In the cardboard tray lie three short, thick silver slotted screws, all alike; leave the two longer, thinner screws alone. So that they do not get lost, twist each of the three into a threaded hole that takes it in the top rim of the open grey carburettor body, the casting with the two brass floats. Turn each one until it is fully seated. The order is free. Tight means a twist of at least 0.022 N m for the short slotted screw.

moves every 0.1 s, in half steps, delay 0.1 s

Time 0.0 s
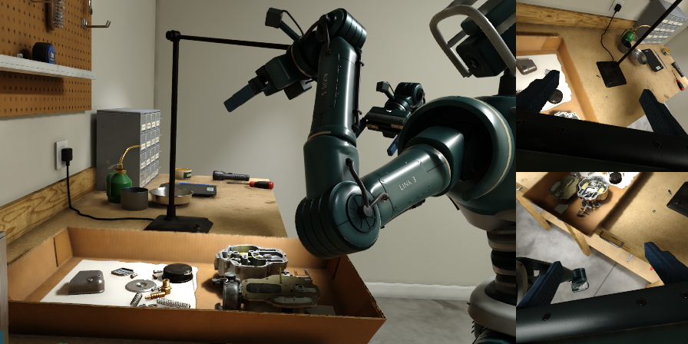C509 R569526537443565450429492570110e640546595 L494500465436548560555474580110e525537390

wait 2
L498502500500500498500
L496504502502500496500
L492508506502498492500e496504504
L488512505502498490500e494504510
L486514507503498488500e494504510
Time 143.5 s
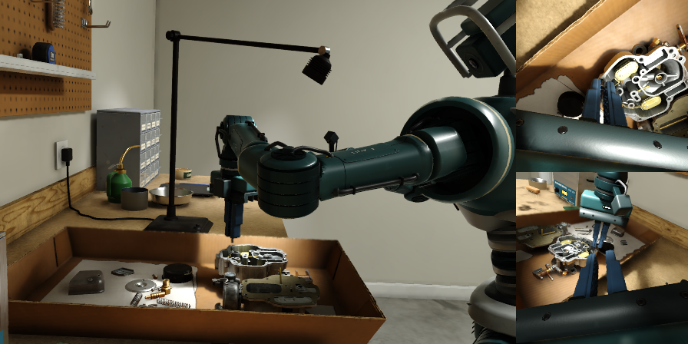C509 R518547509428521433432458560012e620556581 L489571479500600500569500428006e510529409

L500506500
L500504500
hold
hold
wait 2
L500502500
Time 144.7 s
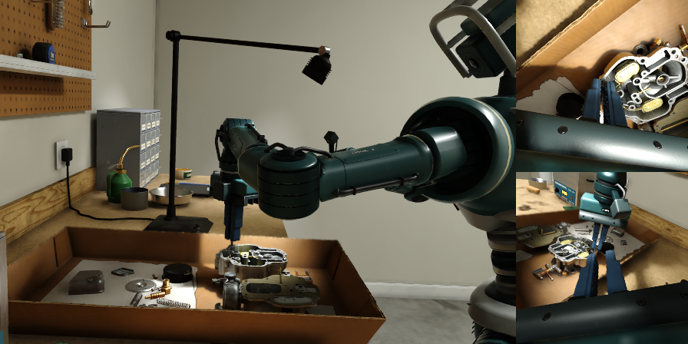C509 R517547509428521433432458560012e620556581 L489572479500600500569500428006e510529408

hold
hold
L500502500500546500500
L500502500500594500500
L500502500500608500500
L500502500500608500500
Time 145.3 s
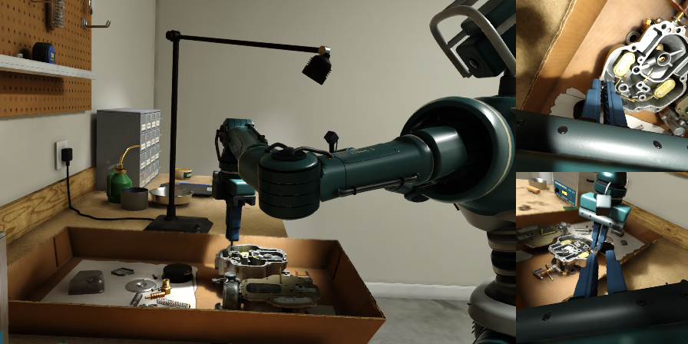C509 R518547509428521433432457560012e620556581 L489572479500600500520500402006e510529408

L500502502500608500500
L500502502500610500500
L500502502500610500500
L500502502500610500500
L500502502500610500500
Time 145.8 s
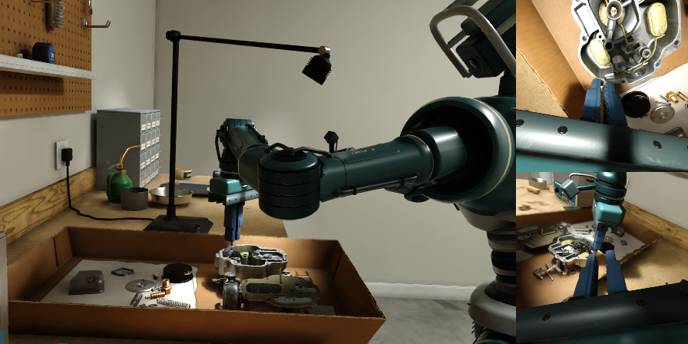C509 R518547509428521433432457560012e620556581 L489572479500600500426500433006e510529408

L500502500500608500500e500492498
L502502500500608500500
L502502500498610498500
L500502500498610498500
L502502500500608500500
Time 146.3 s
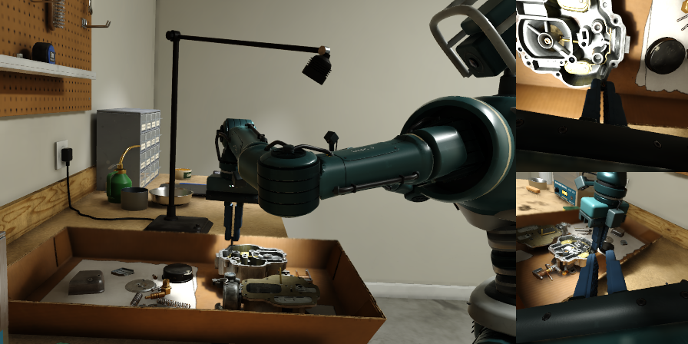C509 R518547509428521433432458560012e620556581 L489572480500600500405500531006e510529408

L502502500500608500500
L502502500498610498500
L500502500498610498500
L502502498500608498500
L502502498500610500500
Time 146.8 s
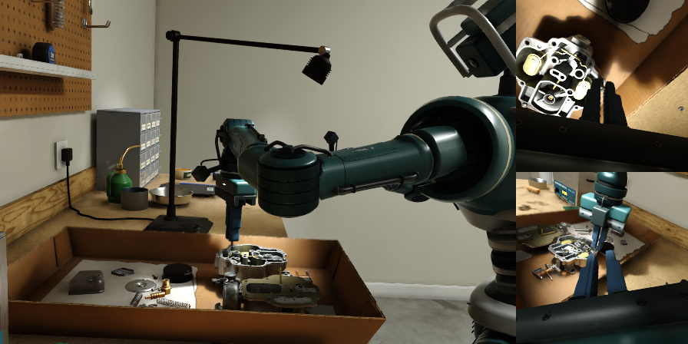C509 R518547509428521433432458560012e620556581 L489573480500600500478500598006e510529408

L502502498500610500500e500492498
L500502498498608498500
L500502498498608498500
L500502498498610500500
L500502498500602500500
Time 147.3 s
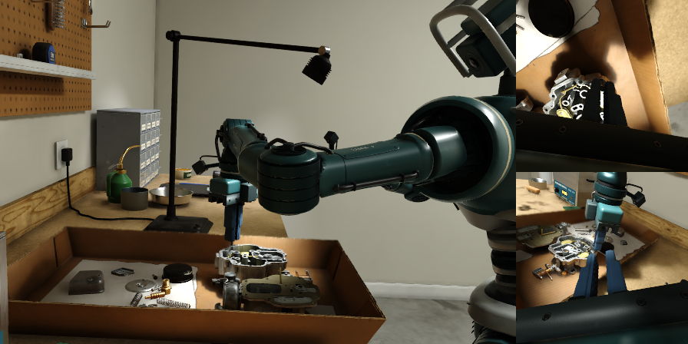C509 R518547509428521433432458560012e620556581 L489573480500600500573500568006e510528408

L500502498500562500500
L500502498498522500500
hold
hold
L500502498500452500506
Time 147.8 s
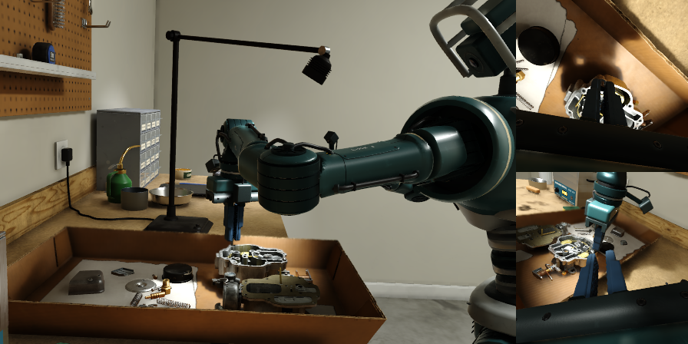C509 R518547509428521433432458560012e620556581 L489573480499600500590501544006e510528408

L500502498500406500500
L500502498500390500500
L500498500500390500500e500498498
L500498502500392500500
L500498502500392500500
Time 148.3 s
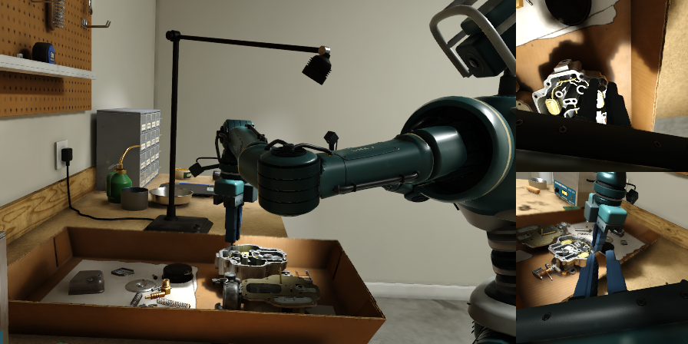C509 R518547509428521434432458560012e620556581 L489573479500600500514500599012e510528408

L500500500500390500500
L500500500500390502500
L500500500500392502500e500496498
L500500500500392500500
L500500500500390500500
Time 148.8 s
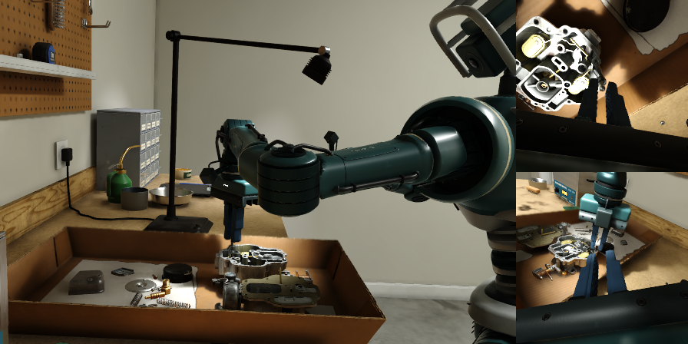C509 R518547509428521433432458560012e620556581 L489573479500600500421500562012e510528408

L500502500500392500500
L500500500500392500500
L500500500500390500500
L500500500500392502500
L500500500500392502500
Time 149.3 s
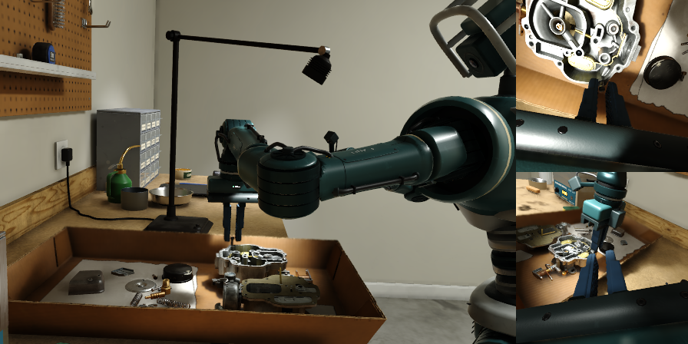C509 R518547509428521433432458560012e620556581 L489573479500600499407500463012e510529409

L500500500502392500500e500494498
L500500500502390500500
L500500500500390500500
L500500500500392500500
L500500500500390500500
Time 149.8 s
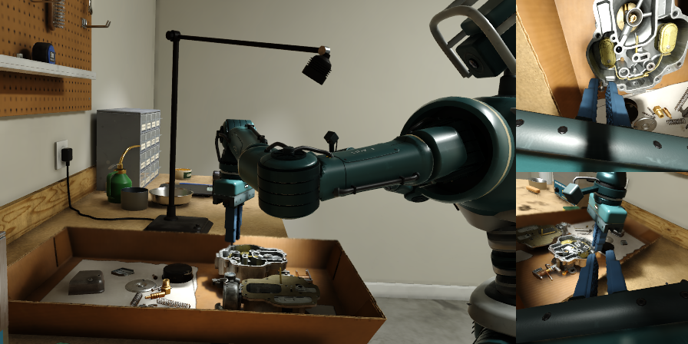C509 R518547509428521433432458560012e620556581 L489573479500600500485500401012e510529408

L500500500500392500500
L500500500500392500500
L500500500500390502500
L500500500500390502500e500496498
L500500500500392500497
